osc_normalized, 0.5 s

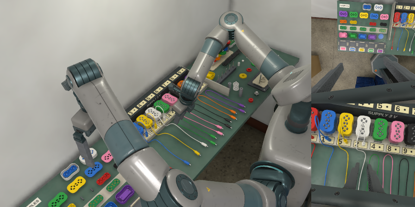R 556 -161 82, 27 -7 -96, -22 -98 1, 24. L 523 379 522, 0 0 -100, 0 -100 0, 128. Base. Camera 68 801 1264, 38 -60 -70, -88 -48 -7

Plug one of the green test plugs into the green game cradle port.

[-0.402, -0.024, -0.023, 0.132, 0.562, -0.019, 0.62, 0.000, 0.000, 0.000, 0.000, 0.000, 0.000, -1.00, 0.000, 0.000, 0.000]
